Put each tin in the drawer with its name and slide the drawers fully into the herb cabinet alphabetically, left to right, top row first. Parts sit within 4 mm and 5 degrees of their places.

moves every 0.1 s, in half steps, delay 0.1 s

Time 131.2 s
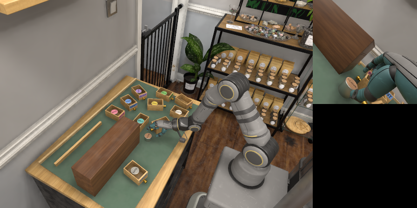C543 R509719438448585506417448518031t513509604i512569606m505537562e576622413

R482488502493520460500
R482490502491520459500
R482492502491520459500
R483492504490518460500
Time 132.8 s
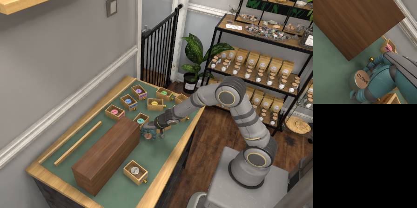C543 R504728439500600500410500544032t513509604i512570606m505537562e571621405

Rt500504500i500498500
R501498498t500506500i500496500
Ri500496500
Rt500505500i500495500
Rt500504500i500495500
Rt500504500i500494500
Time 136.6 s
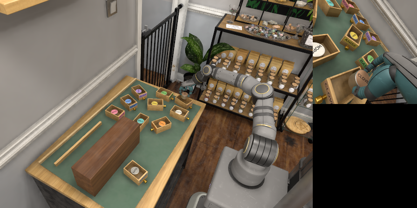C543 R555715510500600500404501530020t513517604i512561605m506538553e625654443

hold
R498518499
R498536496502500501500
R498554496
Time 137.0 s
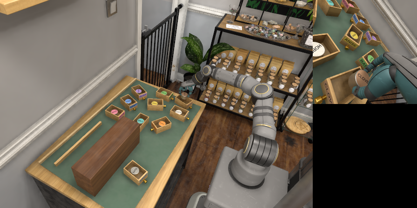C543 R555718510500600500404500530020t513517604i512561605m506538553e625655443

R499556497e507532504
R498548499
R498534499
hold
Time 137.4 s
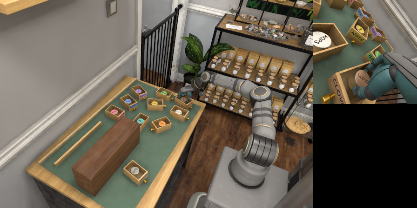C543 R555726510500600500404500530020t513517604i512561605m506538553e625660444

R500506500
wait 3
Rt500507499i501493499
Rt500499500i500499500
Ri500501500
Rt500499500i500502500
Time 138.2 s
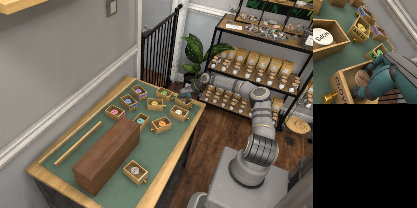C543 R555727510500600500404500530023t512515604i512562605m506538553e625660444

Rt500499500i500502500
Rt500497500i500503500
hold
Ri500502500m500499502
Rm500500505
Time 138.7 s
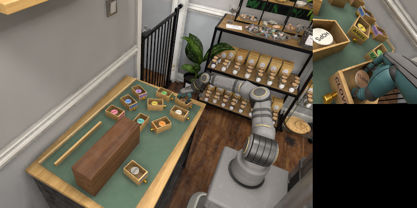C543 R555727510500600500404500530026t512513604i512565605m506538553e625660444

Rm500500505
R497494501m500500505
R498486499m500500505
R498468499
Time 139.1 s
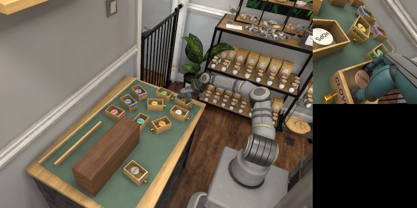C543 R555727510500600500404500530027t512512604i512566605m506537558e625660444

R500450500
R499442502
R498448499
R500464500
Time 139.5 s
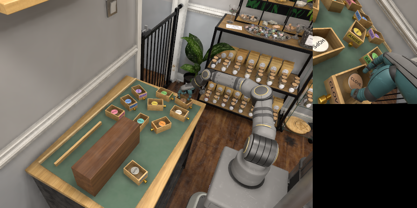C543 R555720510500600500405500530027t512512604i512566605m506537562e626656443

R498480499
hold
hold
hold
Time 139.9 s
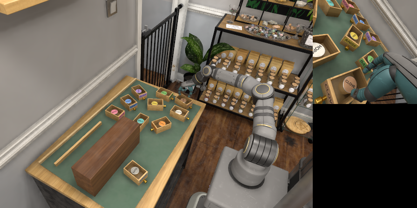C543 R555715510500600500404500530027t512512604i512566605m506537562e626654442

Ri501501500
R500500500t500497501i501504501m499499504
Rt500491501i502511501m499501518
Rt500483501i503515501m498518536
Rt501481498i505518498m498546538
Rm499546526
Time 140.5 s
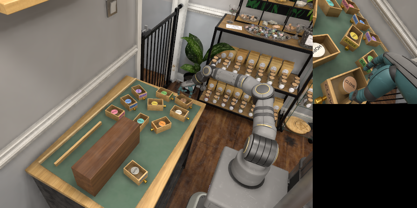C543 R555715510500600500404500530049t512500606i515580607m504543588e626654442

Rm500534509
Rm500518500
Rt501498500
Rt500499500
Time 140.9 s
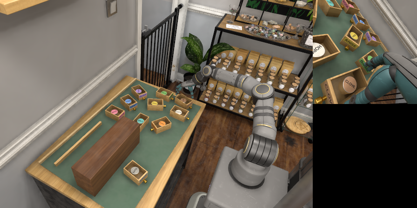C543 R555715510500600500404500530081t513490603i518586605m503586605e626654442

Rm500502500
Rt499500500
Ri500503499
hold
R498498499500502500500t500507501i500498500m500497500
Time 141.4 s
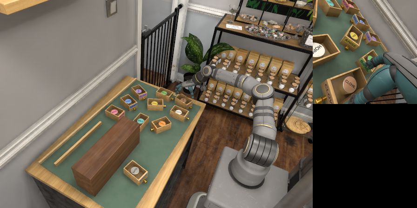C543 R555715510500600500404500530081t513489603i518587605m503590605e626654442

R496498495501506498500t500509501i500495500m500495500
R495498490503512499500i500495500m500495500
R491496480504520498500i500499499m500495500
R489494469507530497500m500495500
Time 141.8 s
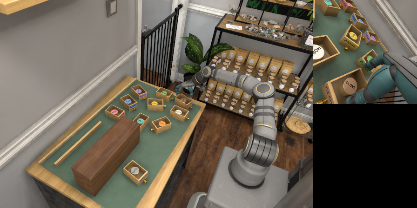C543 R554715508500600501407500535071t513498604i518579607m503584605e626651441

R485494461508538495500i500503498
R483496456508542495500t500502500i500507498m500499500
R482496455508542495500t499500500i500503498m500499500
R483498453506544494500i500500498
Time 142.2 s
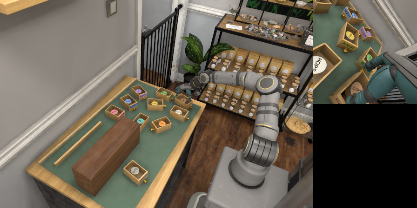C543 R551714502504600506417500556069t513499604i517581607m503581605e622635435

R482498455506544494500t500499500i500500498
R482498455506544494500i500500498
R482496458506544494500e383438427
R482496458506546494500i500501500e389456425
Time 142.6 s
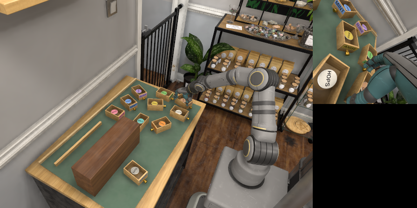C543 R549715495509599507432501573069t513498604i517580605m503581605e608623427

R482498458505546492500
R482500458505546492500
R481502459505546492500
R481504459505546492500
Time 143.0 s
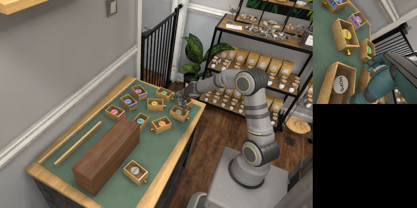C543 R546714486516598507457500590070t513498604i517581605m503581605e588616413

R479506458505546492500
R482508458504544491500
R484510459501542491500
R485510461501538491500
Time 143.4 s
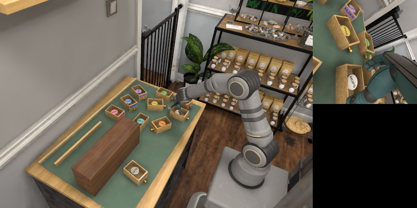C543 R543716479522597504483500599070t513498604i517581605m503581605e581617410

R486508470500530493500
R490506479500522496500
R495502490
hold
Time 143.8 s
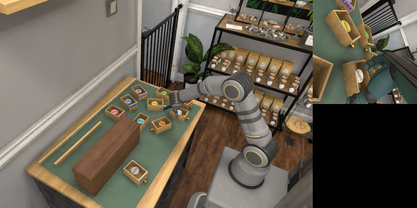C543 R541717475526597501498500600070t513498604i517581605m503581605e577619410

hold
hold
B504498500
B515494500
B529487500
